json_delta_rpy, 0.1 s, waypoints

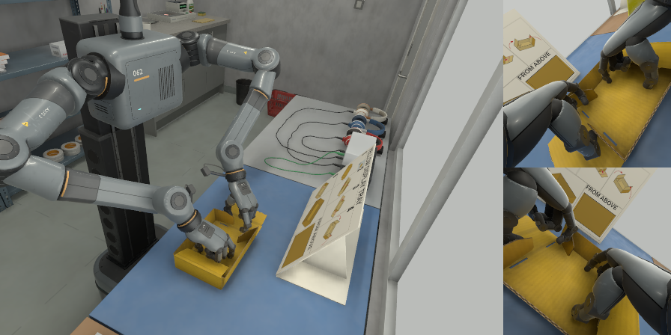R 508 -204 836, -4 12 -99, 98 20 -1, 46, tips 17 3 122, 27 89 123, 6 44 75, -13 40 67. L 504 -80 851, -5 -11 -99, -95 31 2, 34, tips 17 -12 111, 27 -81 113, 6 -44 75, -13 -40 67. Camera 829 -698 1541, -36 75 -56, 87 49 10

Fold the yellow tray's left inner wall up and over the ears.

{"right": {"position": {"x": -0.6, "y": -2.5, "z": -16.1}, "rotation": {"roll": 0.4, "pitch": -0.7, "yaw": -0.3}, "thumb": {"thumb_x": -1.8, "thumb_y": 1.3, "thumb_z": 0.1}, "index": {"index_x": 0.0, "index_y": 0.2, "index_z": 1.0}, "middle": {"middle_x": 0.0, "middle_y": 0.0, "middle_z": -0.5}, "ring": {"ring_x": -0.1, "ring_y": -0.5, "ring_z": -0.5}}, "left": {"position": {"x": -2.3, "y": 44.8, "z": 0.0}, "rotation": {"roll": 5.4, "pitch": 4.0, "yaw": -6.9}, "grip": 0.36, "thumb": {"thumb_x": 0.1, "thumb_y": -0.3, "thumb_z": 0.2}, "index": {"index_x": 0.3, "index_y": -0.6, "index_z": 0.9}, "middle": {"middle_x": 0.0, "middle_y": 0.0, "middle_z": -0.1}, "ring": {"ring_x": 0.0, "ring_y": 0.0, "ring_z": -0.1}}}
